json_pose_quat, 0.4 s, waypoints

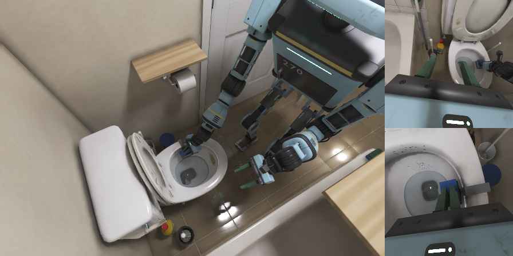R 553 -247 394, 49 -21 -85, -20 -97 13, 7. L 520 111 701, 69 -33 -64, -43 -90 0, 60. Base. Camera 806 150 1505, -31 -39 -87, -77 64 -1
{"right": {"position": [0.553, -0.247, 0.394], "rotation": [0.090, 0.957, -0.083, 0.262], "gripper": 0.007}, "left": {"position": [0.520, 0.111, 0.701], "rotation": [0.093, 0.882, -0.202, 0.415], "gripper": 0.060}, "base": [0.000, 0.000, 0.000]}

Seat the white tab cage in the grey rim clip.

{"right": {"position": [0.547, -0.253, 0.385], "rotation": [0.034, 0.944, -0.101, 0.312], "gripper": 0.000}}
